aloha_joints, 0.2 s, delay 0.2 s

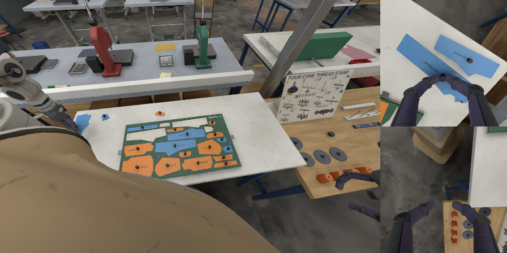R joints 118 55 -122 120 -75 9 119, 328 -355 181, 0 0 -100, 84 54 0, 34, tips 0 -26 146, 0 25 146. L joints 88 105 -107 76 -70 5 -50, 118 697 82, 0 0 -100, 36 93 0, 7, tips 0 10 146, 0 -14 146. Torso joints 566. Base. Head 28 56. Camera 77 38 603, 49 26 -83, 47 -88 0
[1.530, 1.835, -1.876, 1.326, -1.227, 0.096, -0.867, 0.06, 0.000, 0.010, 0.146, 0.000, -0.014, 0.146, 2.059, 0.960, -2.124, 2.089, -1.303, 0.162, 2.077, 0.27, 0.000, -0.026, 0.146, 0.000, 0.025, 0.146, 0.566, 0.000, 0.000, 0.000, 0.488, 0.978]

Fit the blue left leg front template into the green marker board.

[1.531, 1.846, -1.857, 1.349, -1.247, 0.083, -0.859, 0.00, 0.000, 0.001, 0.141, 0.000, 0.002, 0.139, 2.061, 0.975, -2.129, 2.090, -1.303, 0.158, 2.063, 0.27, 0.000, -0.026, 0.145, 0.000, 0.026, 0.146, 0.566, 0.006, 0.042, -0.089, 0.487, 0.978]
